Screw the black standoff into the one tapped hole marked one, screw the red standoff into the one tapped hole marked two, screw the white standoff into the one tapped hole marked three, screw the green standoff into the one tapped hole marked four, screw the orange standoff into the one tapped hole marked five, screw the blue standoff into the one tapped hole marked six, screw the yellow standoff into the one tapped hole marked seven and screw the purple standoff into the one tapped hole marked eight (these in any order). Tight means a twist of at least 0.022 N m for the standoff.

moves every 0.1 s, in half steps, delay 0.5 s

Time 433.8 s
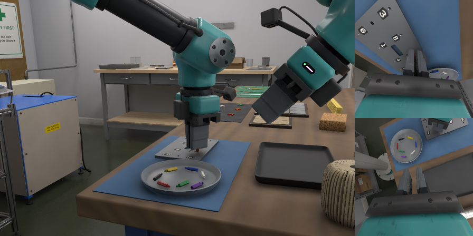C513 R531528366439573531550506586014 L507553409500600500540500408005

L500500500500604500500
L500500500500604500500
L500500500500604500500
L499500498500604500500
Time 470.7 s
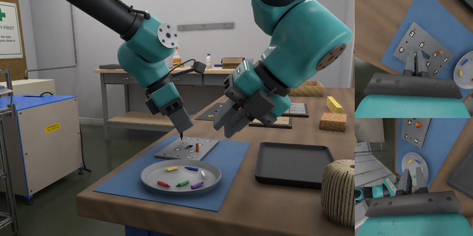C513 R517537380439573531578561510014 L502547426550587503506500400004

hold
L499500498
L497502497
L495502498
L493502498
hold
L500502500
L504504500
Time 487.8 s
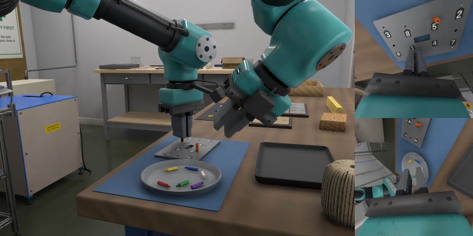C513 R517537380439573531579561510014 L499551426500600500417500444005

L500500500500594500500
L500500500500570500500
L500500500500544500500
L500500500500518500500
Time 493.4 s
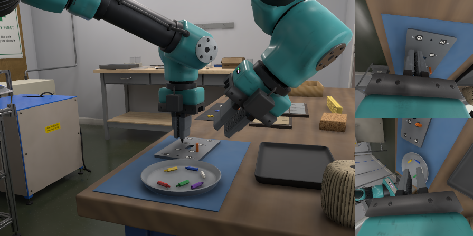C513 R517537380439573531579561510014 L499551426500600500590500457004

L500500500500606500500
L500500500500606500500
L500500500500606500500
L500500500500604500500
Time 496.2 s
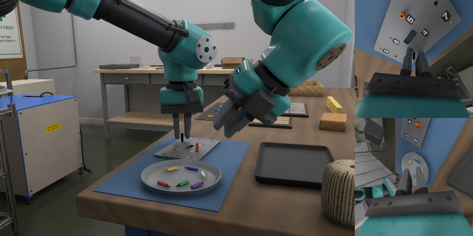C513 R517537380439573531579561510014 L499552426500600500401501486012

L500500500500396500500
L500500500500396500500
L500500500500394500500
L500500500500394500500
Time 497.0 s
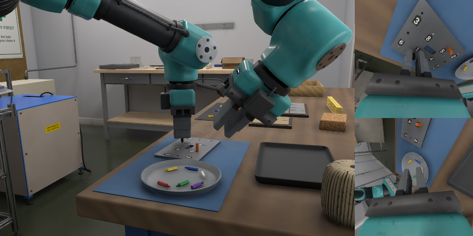C513 R517537380439573531579561510014 L499552426500600500516500401012

L500500500500396500500
L500500500500396500500
L500500500500396500500
L500500500500394500500
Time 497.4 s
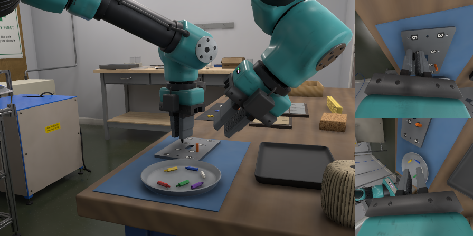C513 R517537380439573531579561510014 L499552426500600500576500435012

L500500500500396500500
L500500500500394500500
L500500500500396500500
L500500500500394500500
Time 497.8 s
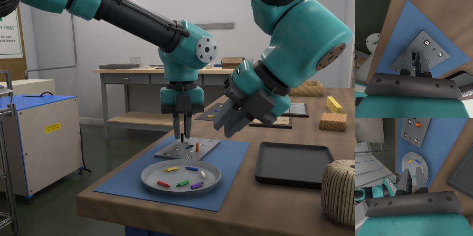C513 R517537380439573531579561510014 L499552426500600500600500508012

L500500500501394502500
L500500500501414502500
L500500500502440499496
L500500500502478499500
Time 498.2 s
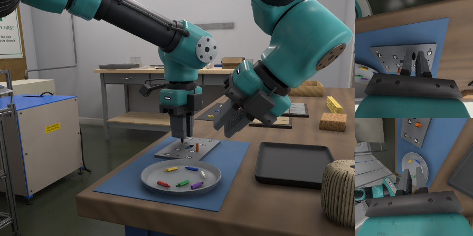C513 R517537380439573531579561510014 L499552426500600500563500577012

L500500500500518500497
L500500500498560501500
L500500500500588500500
L500500500500600500500
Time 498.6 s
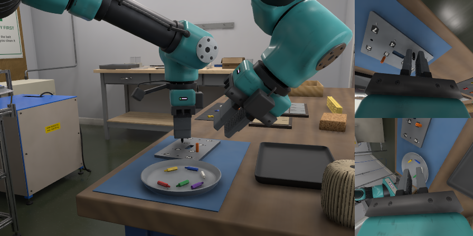C513 R517537380439573531579561510014 L499552426500600500494500600012

L500500500500604500500
L500500500500608500500
L500500500500606500500
L500500500498606501500
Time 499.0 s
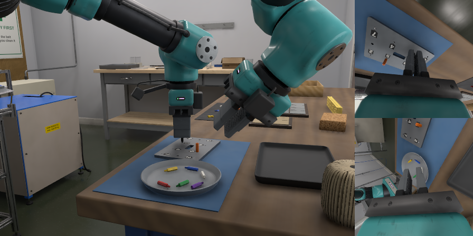C513 R517537380439573531579561510014 L499552426500600500504500600005

L500500500498604501500
L500500500500606500500
L500500500500606500500
L500500500500604500500
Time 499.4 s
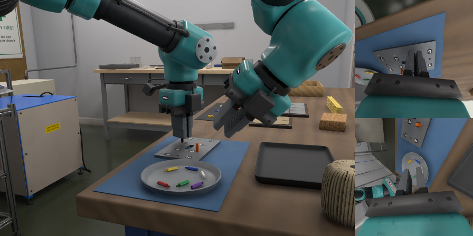C513 R517537380439573531579561510014 L499552426500600501580500560005

L500500500500604500500
L500500500500606500500
L500500500500604500500
L500500500500606500500
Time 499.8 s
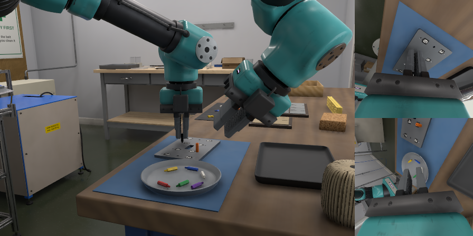C513 R517537380439573531579561510014 L499552426500600500600500495005

L500500500500606500500
L500500500500606500500
L500500500500604500500
L500500500500604500500
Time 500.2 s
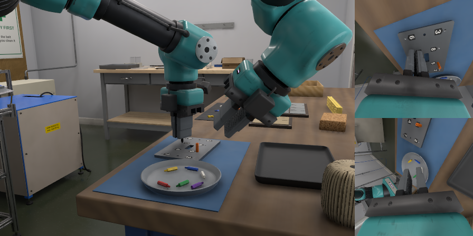C513 R517537380439573531579561510014 L499552426500600500559500419005

L500500500500606500500
L500500500500606500500
L500500500500606500500
L500500500500604500500
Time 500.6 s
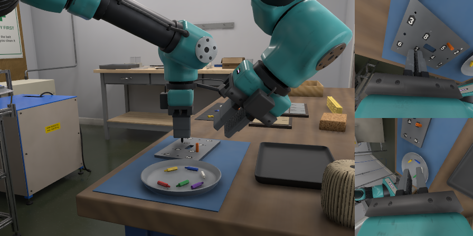C513 R517537380439573531579561510014 L499552426500600500484500401005

L500500500500604500500
L500500500500606500500
L500500500500606500500
L500500500500604500500
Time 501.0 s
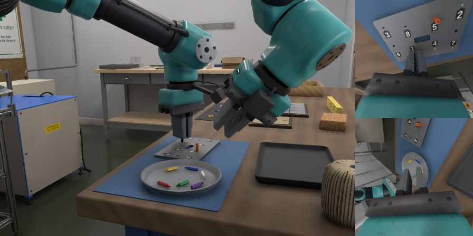C513 R517537380439573531579561510014 L499552426500600500418500443005

L500500500500596500500
L500500500500572500500
L500500500500544500500
L500500500500518500500
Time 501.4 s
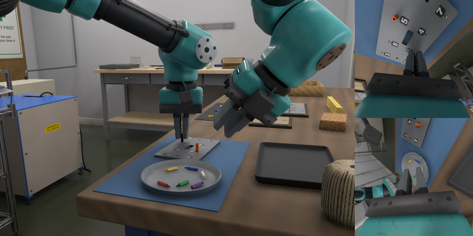C513 R517537380439573531579561510014 L499552426500600500402500519005

hold
hold
L500500500500482500510
L500500500500458500508
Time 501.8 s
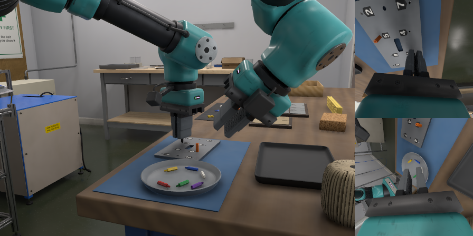C513 R517537380439573531579561510014 L499552426500600501431500573005

L500500500500430500500
L500500500500406500500
L500500500500396500500
L500500500500396500500
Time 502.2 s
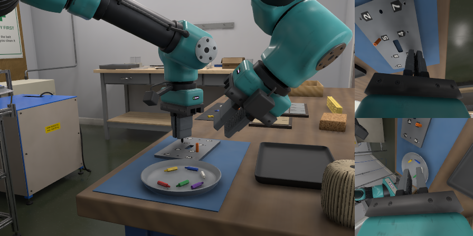C513 R517537380439573531579561510014 L499552426500600501435500576005

L500500500500394500500
L500500500500396500500
L500500500500396500500
L500500500500398500500
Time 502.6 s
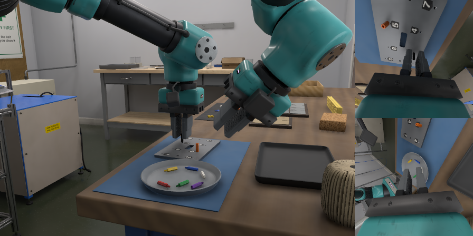C513 R517537380439573531579561510014 L499552426500600500406500535013

L500500500500396500500
L500500500500396500500
L500500500500394500500
L500500500500396500500
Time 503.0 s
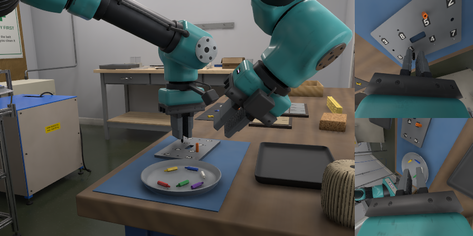C513 R517537380439573531579561510014 L499552426500600500414500448013

L500500500500394500500
L500500500500394500500
L500500500500394500500
L500500500500394500500
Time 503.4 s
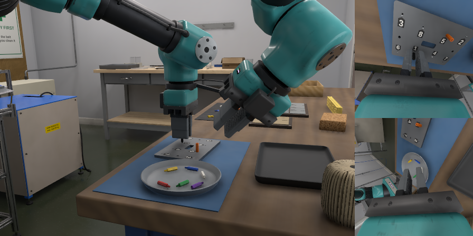C513 R517537380439573531579561510014 L499552426500600500476500403013

L500500500500394500500
L500500500500394500500
L500500500500394500500
L500500500500396500500
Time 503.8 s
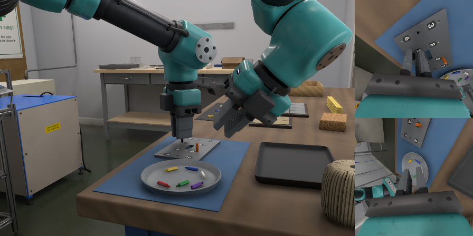C513 R517537380439573531579561510014 L499552426500600500544500410013

L500500500500394500500
L500500500500394500500
L500500500500394500500
L500500500500398500500
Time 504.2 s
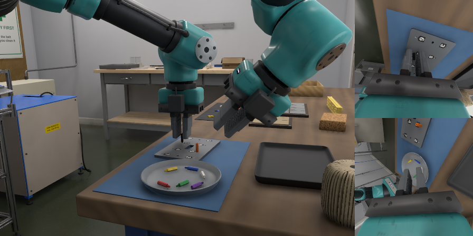C513 R517537380439573531579561510014 L499552426500600500598500479013

L500500500500394500500
L500500500500394500500
L500500500500396500500
L500500500500412500500
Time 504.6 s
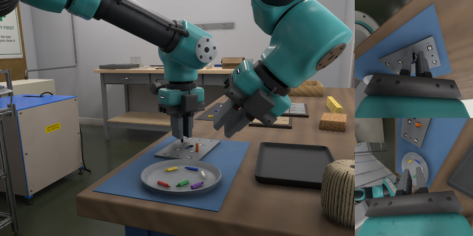C513 R517537380439573531579561510014 L499552426500600500583500555013

L500500500500438500496
L500500500500478500500
L500500500500520500496
L500500500500560500497
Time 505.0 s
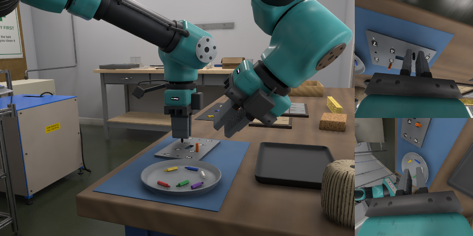C513 R517537380439573531579561510014 L499552426500600500518500598013

L502500499500588500500
L502500499500600500500
L500500500500604500500
L500500500500606500500
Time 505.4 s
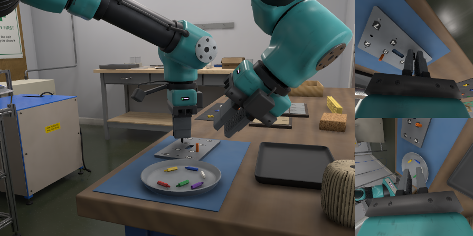C513 R517537380439573531579561510014 L499552426500600500483500599008

L500500500500606500500
L500500500500606500500
L500500500500606500500
L500500500498604501500
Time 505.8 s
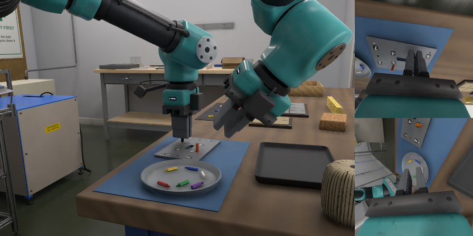C513 R517537380439573531579561510014 L499552426500600500541500591005

L500500500498602501500
L500500500500604500500
L500500500500606500500
L500500500500608500500
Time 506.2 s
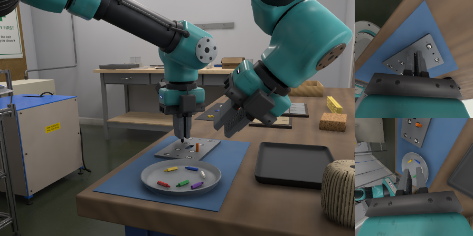C513 R517537380439573531579561510014 L499552426500600501597500524005

L500500500500606500500
L500500500500604500500
L500500500498604501500
L500500500498606501500
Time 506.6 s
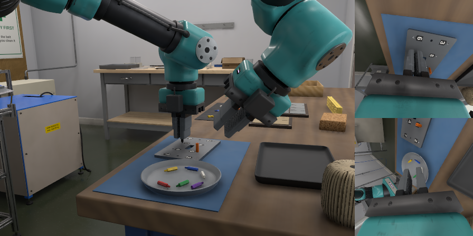C513 R517537380439573531579561510014 L499552426500600500586500449005

L500500500500606500500
L500500500500606500500
L500500500500604500500
L500500500500604500500
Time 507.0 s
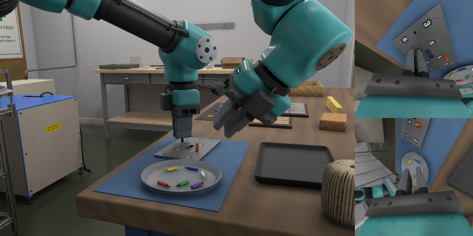C513 R517537380439573531579561510014 L499552426500600500523500403005

L500500500500604500500
L500500500500604500500
L500500500499604498500
L500500500499606498500
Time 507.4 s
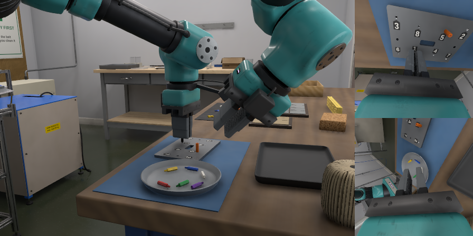C513 R517537380439573531579561510014 L499552426500600500454500411005

L501500502500606500500
L501500502500606500500
L500500500500592500500
L500500500500572500500
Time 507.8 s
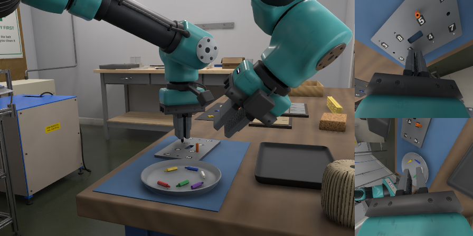C513 R517537380439573531579561510014 L499552426500600500402500479005

L500500500500544500500
L500500500500518500500
hold
hold
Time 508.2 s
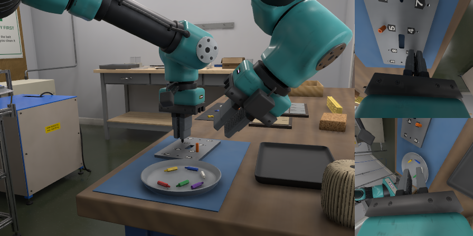C513 R517537380439573531579561510014 L499552426500600500416500555005

L500500500500480500510
L500500500500458500508
L500500500500430500500
L500500500500408500500
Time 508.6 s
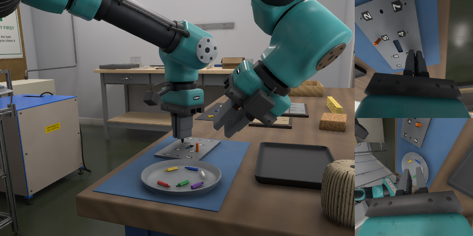C513 R517537380439573531579561510014 L499552426500600500435500576005

L500500500500396500500
L500500500500396500500
L500500500500396500500
L500500500500394500500
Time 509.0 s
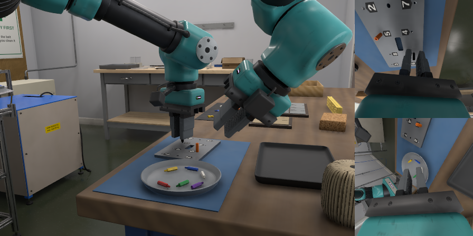C513 R517537380439573531579561510014 L499552426500600500420500560013

L500500500501394502500
L500500500501394502500
L500500500500396500500
L500500500500394500500
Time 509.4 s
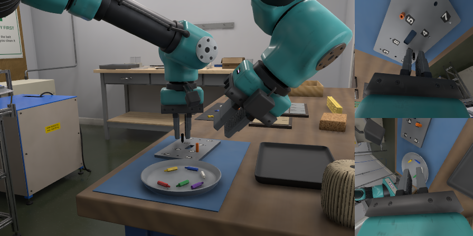C513 R517537380439573531579561510014 L499552426500600500400500497013

L500500500500394500500
L500500500500394500500
L500500500500394500500
L500502500501396502500
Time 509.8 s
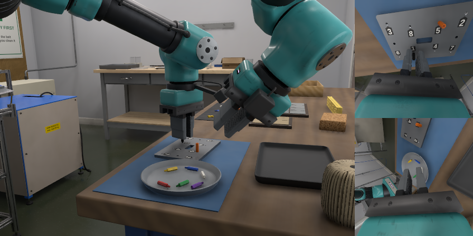C513 R517537380439573531579561510014 L499552426500600500441500419013

L500500500501396502500
L500500500500394500500
L500500500502396499500
L500500500500396500500
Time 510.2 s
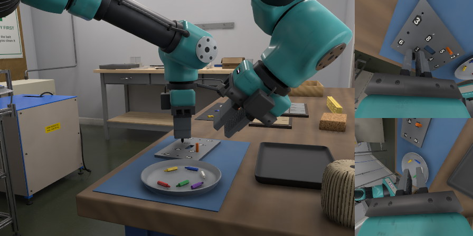C513 R517537380439573531579561510014 L499552426500600500507500400013

L500500500500396500500
L498500501500394500500
L500500500500396500500
L500500500500396500500
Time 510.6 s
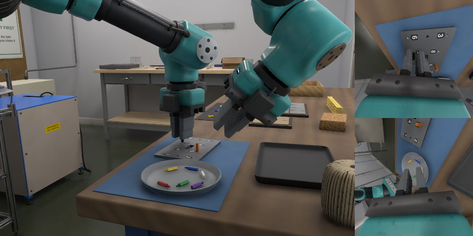C513 R517537380439573531579561510014 L499552426500600500582500443013

L500500500500394500500
L500500500502396499500
L500500500500394500500
L500500500500394500500
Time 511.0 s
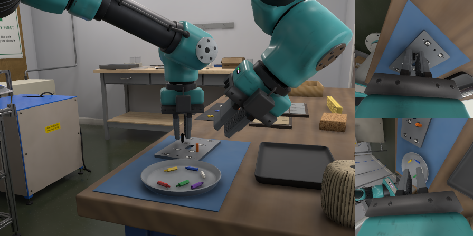C513 R517537380439573531579561510014 L499552426500600500598500519013

L500500500501394502500
L500500500500412500500
L500500500500438500496
L500500500500480500500
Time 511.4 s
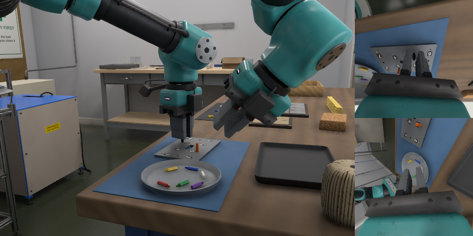C513 R517537380439573531579561510014 L499552426500600500556500583013

L502500499500520500497
L500500500500558500500
L500500500500588500500
L500500500500602500500
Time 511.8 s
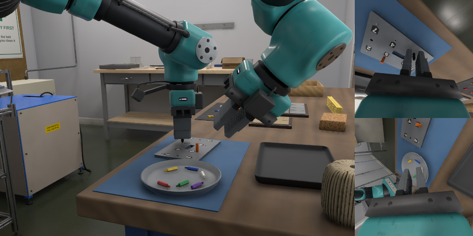C513 R517537380439573531579561510014 L499552426500600500488500599013

L500500500500604500497
L500500500500604500500
L500500500500606500500
L500500500498606501504
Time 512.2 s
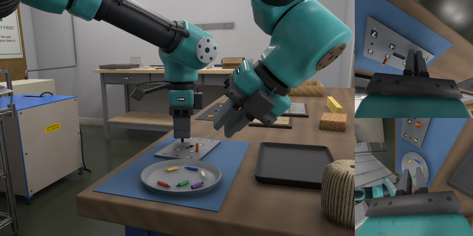C513 R517537380439573531579561510014 L499552426500600500503500600005

L499500498498606501500
L500500500500604500500
L500500500500604500500
L500500500500604500500
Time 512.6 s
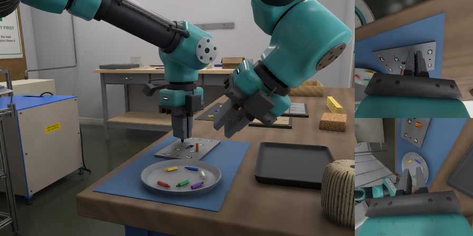C513 R517537380439573531579561510014 L499552426500600501579500561004

L500500500500604500500
L500500500498606501500
L500500500498606501500
L500500500500606500500
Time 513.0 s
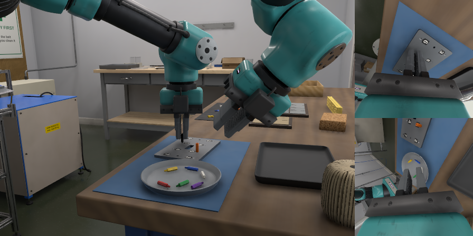C513 R517537380439573531579561510014 L499552426500600500599500485004

L500500500500606500500
L500500500500604500500
L500500500500606500500
L500500500500606500500
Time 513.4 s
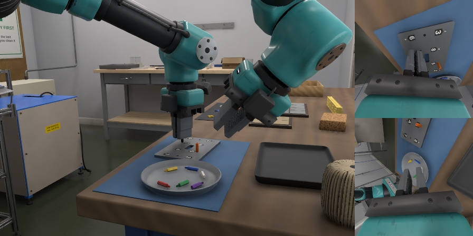C513 R517537380439573531579561510014 L499552426500600500559500419004

L500500500500604500500
L500500500500604500500
L500500500500604500500
L500500500500604500500
